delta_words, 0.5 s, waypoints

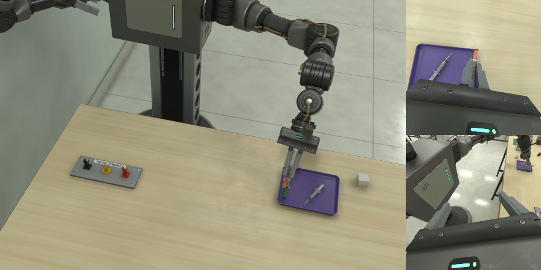R -316 864 1442, 87 49 5, 18 -21 -96, 110. L 281 1098 958, -25 74 -62, -93 -1 37, 9. Camera 2026, 2 71 71, 100 -3 0

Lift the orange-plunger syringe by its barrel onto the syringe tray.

R right 0 L right 47 down 43 near 3 tipaway 0 close 9
